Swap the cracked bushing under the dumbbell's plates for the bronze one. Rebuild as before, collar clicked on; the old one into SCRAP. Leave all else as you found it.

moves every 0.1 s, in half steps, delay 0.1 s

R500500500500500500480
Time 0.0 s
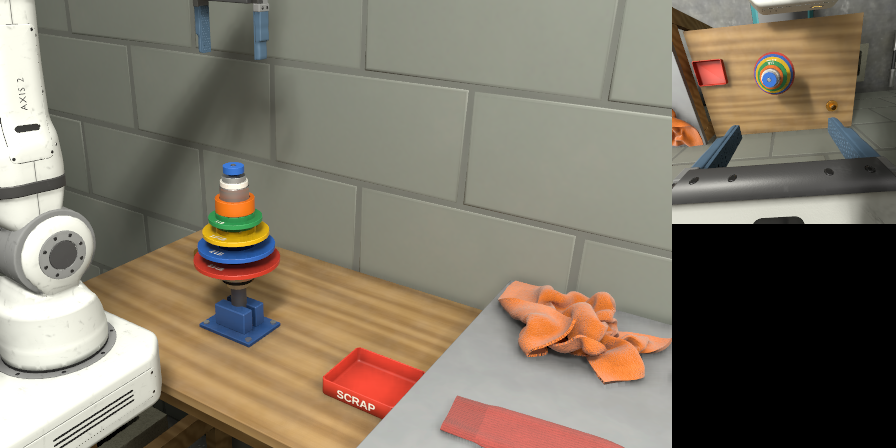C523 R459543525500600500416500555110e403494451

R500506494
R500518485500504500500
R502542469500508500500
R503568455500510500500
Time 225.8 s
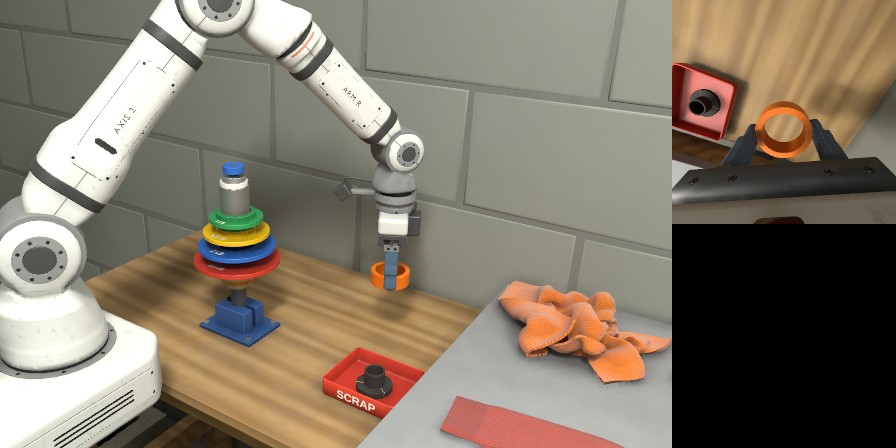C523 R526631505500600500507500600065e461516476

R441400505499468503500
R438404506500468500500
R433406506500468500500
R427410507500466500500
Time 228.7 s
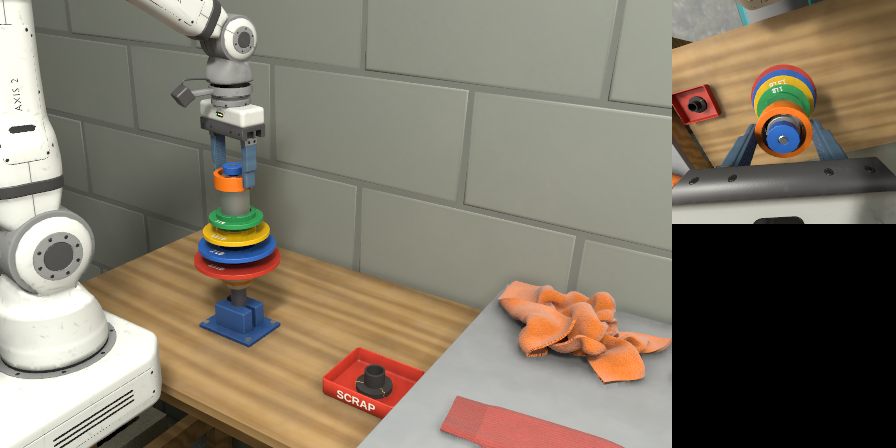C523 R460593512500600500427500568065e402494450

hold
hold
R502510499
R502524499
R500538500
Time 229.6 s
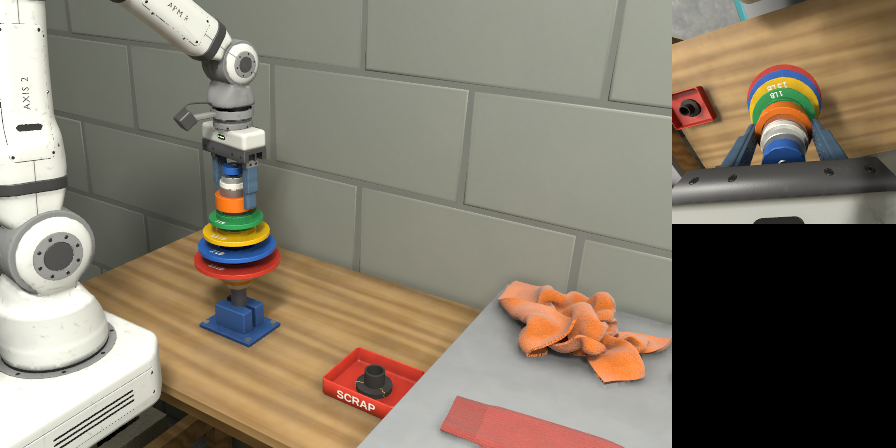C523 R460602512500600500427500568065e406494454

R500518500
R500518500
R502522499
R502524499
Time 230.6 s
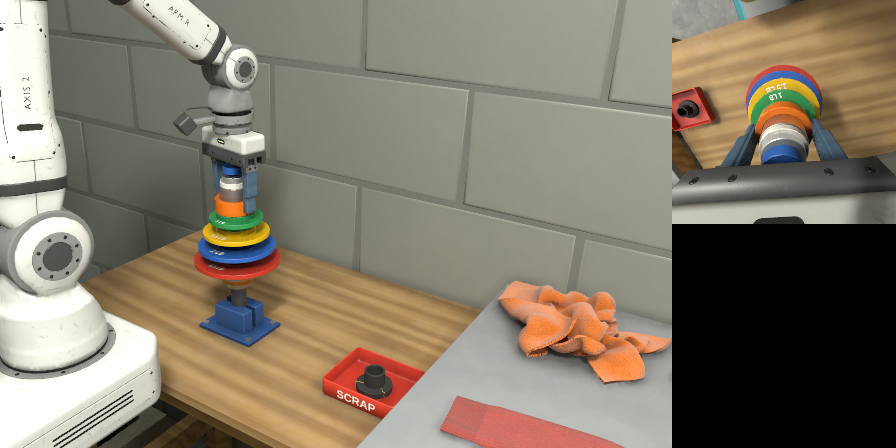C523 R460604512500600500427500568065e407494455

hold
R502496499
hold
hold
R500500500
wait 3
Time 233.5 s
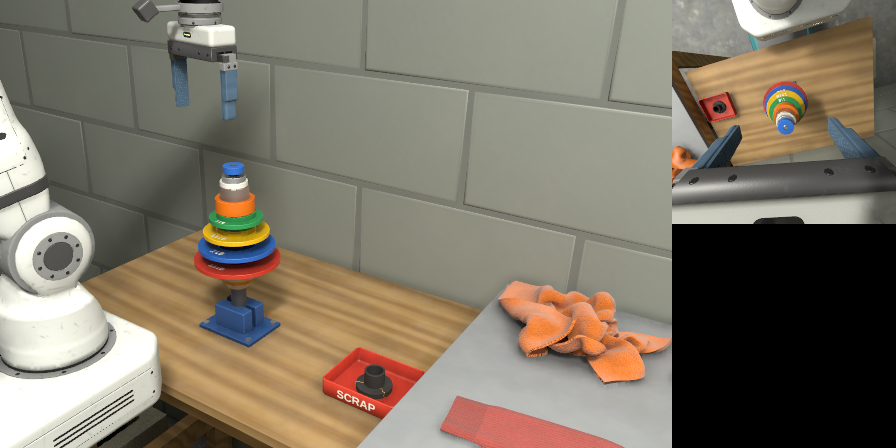C523 R451561502500600500427500568110e387497435

hold
hold
hold
hold
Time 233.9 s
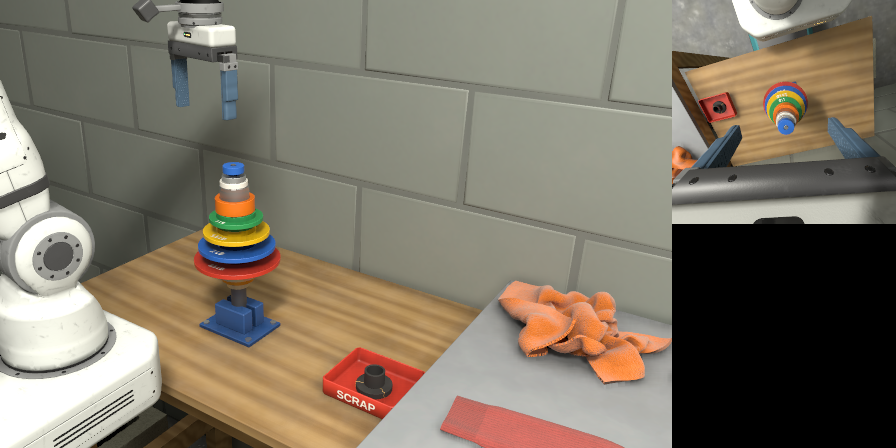C523 R452561502500600500427500568110e387497435

hold
hold
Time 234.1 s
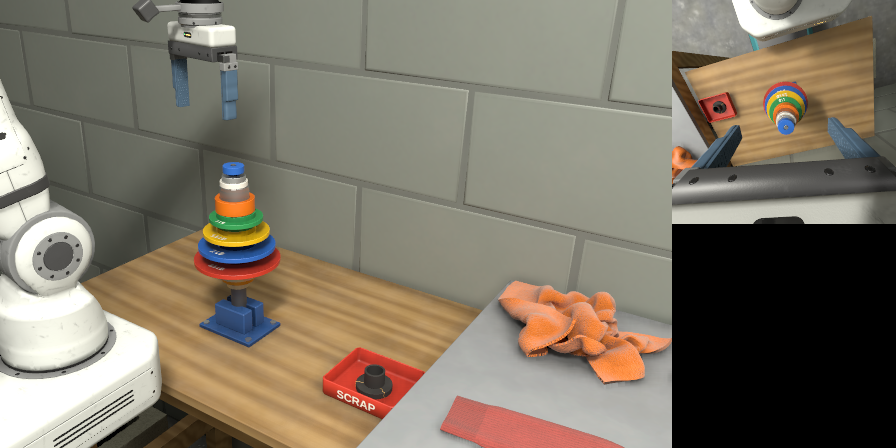C523 R452561502500600500427500568110e388497435

hold
hold
hold
hold
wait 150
done
